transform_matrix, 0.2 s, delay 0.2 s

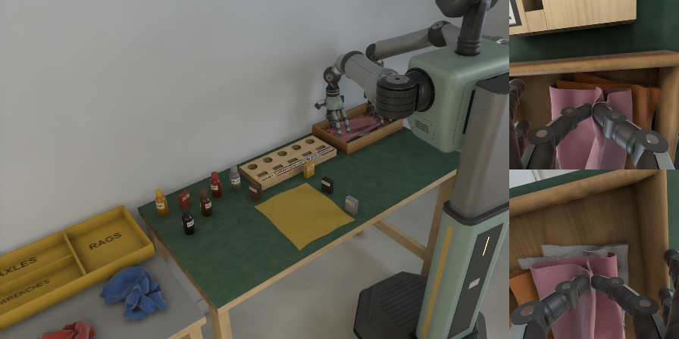R 624 -185 65, -14 0 -99, -99 3 14, 0, tips 0 -14 144, 23 78 145, 0 3 145, -23 78 145. L 644 33 68, -13 1 -99, 99 -3 -13, 0, tips 0 9 146, 23 -77 145, 0 -8 148, -23 -78 145. Base. Camera -824 1104 1083, 75 -34 -57, -45 -89 -6
right matrix: -0.029 -0.990 -0.139 0.624 -1.000 0.029 -0.002 -0.185 0.006 0.139 -0.990 0.065; gripper: 0.000; thumb: 0.000 -0.014 0.144; index: 0.023 0.078 0.145; middle: 0.000 0.003 0.145; ring: -0.023 0.078 0.145
left matrix: 0.029 0.990 -0.134 0.644 1.000 -0.028 0.010 0.033 0.006 -0.135 -0.991 0.068; gripper: 0.000; thumb: 0.000 0.009 0.146; index: 0.023 -0.077 0.145; middle: 0.000 -0.008 0.148; ring: -0.023 -0.078 0.145
base: 0.000 0.000 0.000

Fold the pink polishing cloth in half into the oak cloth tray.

right matrix: -0.015 -0.994 -0.112 0.633 -1.000 0.015 0.003 -0.185 -0.001 0.112 -0.994 0.071; thumb: 0.000 -0.009 0.142; middle: 0.000 -0.007 0.141
left matrix: 0.012 0.994 -0.107 0.648 1.000 -0.011 0.010 0.032 0.009 -0.107 -0.994 0.072; thumb: 0.000 -0.002 0.141; index: 0.023 -0.078 0.145; middle: 0.000 0.010 0.140; ring: -0.023 -0.079 0.145
